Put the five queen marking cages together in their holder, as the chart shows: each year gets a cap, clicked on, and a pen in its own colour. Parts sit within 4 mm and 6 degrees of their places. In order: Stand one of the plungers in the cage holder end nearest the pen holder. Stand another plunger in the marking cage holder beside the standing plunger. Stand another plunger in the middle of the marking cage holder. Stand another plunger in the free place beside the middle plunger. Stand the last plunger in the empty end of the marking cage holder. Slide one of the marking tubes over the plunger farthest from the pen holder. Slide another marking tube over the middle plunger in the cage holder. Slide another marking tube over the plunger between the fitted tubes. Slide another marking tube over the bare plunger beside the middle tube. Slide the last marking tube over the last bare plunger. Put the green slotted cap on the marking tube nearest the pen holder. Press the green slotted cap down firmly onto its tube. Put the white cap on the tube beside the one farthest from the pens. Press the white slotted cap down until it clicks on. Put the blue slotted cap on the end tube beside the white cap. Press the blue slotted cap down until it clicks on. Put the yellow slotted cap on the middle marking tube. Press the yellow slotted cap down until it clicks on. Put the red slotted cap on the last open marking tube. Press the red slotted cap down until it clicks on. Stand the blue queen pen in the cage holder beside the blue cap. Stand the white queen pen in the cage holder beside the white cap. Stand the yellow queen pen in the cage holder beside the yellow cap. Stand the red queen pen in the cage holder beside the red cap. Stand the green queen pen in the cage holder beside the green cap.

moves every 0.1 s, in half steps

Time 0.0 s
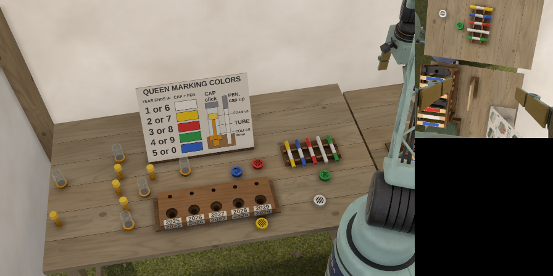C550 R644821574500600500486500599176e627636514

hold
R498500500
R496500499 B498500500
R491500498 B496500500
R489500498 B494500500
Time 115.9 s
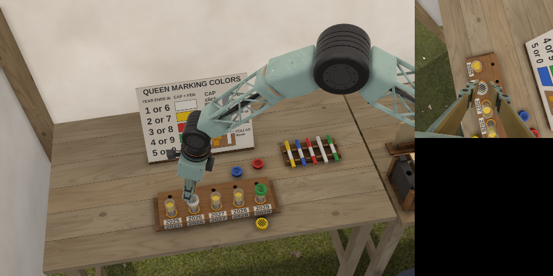C550 R461846486483599504524500597039e561683462

R554510559495526495500
R567528570495534493500
R567530572494538491500
R569534570496540491500
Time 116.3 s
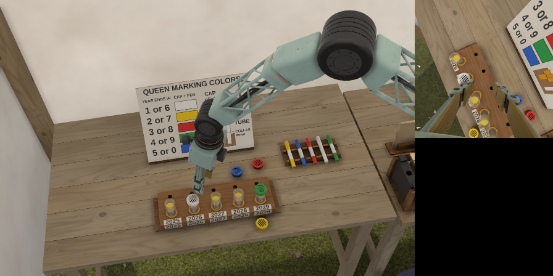C550 R474849499487599503545503589061e564682472

R567538570496540491500
R569540570496538491500
R567538570496538491500
R567540570496538489500
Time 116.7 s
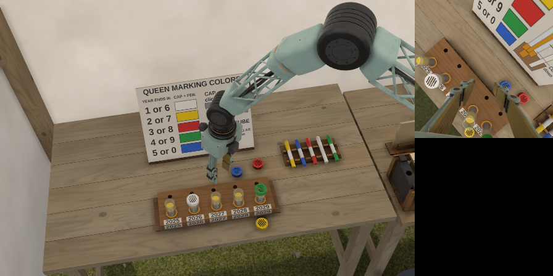C550 R488857513494600502568503573061e566685483

R565540569496536491500
R557538562496530493500
R549536549499520494500
R531530531499510496500
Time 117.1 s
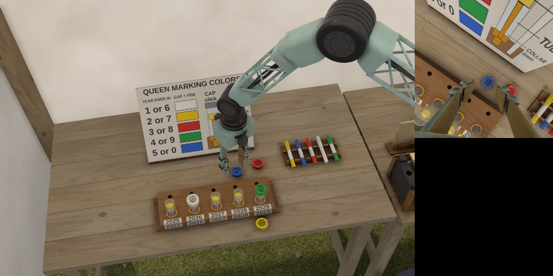C550 R500865526499600500583501556061e569689494

R513524514
R503512504
R500506500
R500500500
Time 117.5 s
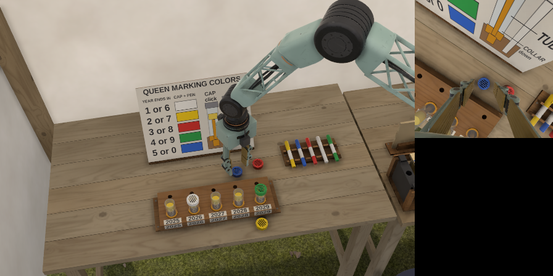C550 R502869528500600499583501555061e568692496

hold
hold
hold
R500510500
R498520498
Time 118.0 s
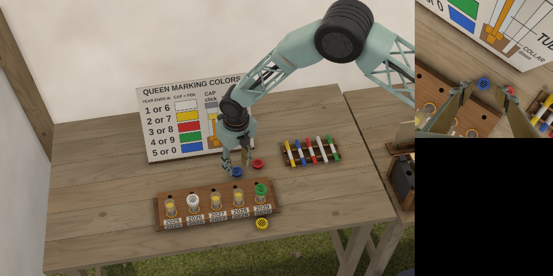C550 R502869528500600500583500555061e568692495

R498530498
R500530500
R500524500
R500516500500500500460
